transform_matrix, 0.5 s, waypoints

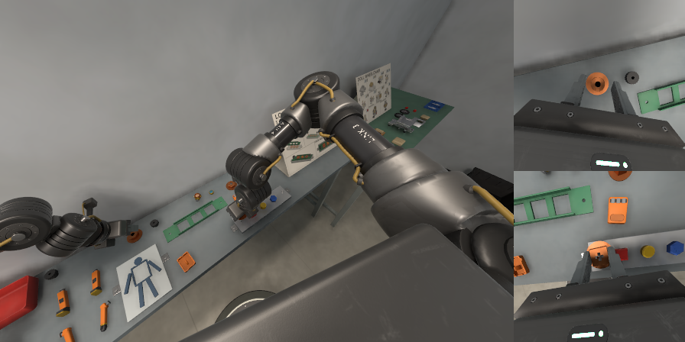R 432 -85 72, 32 13 -94, 37 -93 -1, 30. L 516 303 54, 43 -7 -90, -16 -99 0, 46. Base. Camera 124 -28 631, 62 -24 -74, -36 -93 0
right matrix: 0.875 0.367 0.317 0.432 0.342 -0.930 0.132 -0.085 0.344 -0.007 -0.939 0.072; gripper: 0.030
left matrix: 0.887 -0.162 0.433 0.516 -0.146 -0.987 -0.070 0.303 0.438 -0.001 -0.899 0.054; gripper: 0.046
base: 0.000 0.000 0.000

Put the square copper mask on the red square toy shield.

right matrix: 0.901 0.289 0.323 0.435 0.272 -0.957 0.099 -0.128 0.338 -0.002 -0.941 0.048; gripper: 0.000
left matrix: 0.887 -0.162 0.433 0.516 -0.146 -0.987 -0.069 0.303 0.438 -0.002 -0.899 0.054
base: 0.000 0.000 0.001
